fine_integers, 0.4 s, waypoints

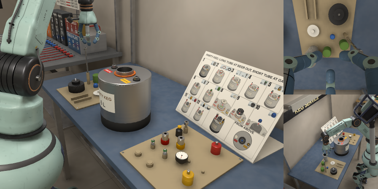R 376 395 259, 0 0 -100, 49 87 0, 37, tips 0 -26 147, 23 13 146, -23 13 146. Base. Camera -136 -755 556, 53 73 -43, 81 -59 1
37615,39534,25875,8030,30366,-44,3663,0,-2611,14670,2285,1310,14635,-2318,1285,14637,0,0,0

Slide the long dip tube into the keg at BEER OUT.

38170,46507,24717,8019,30367,82,3695,0,-2605,14672,2293,1316,14630,-2332,1283,14631,0,-1,0
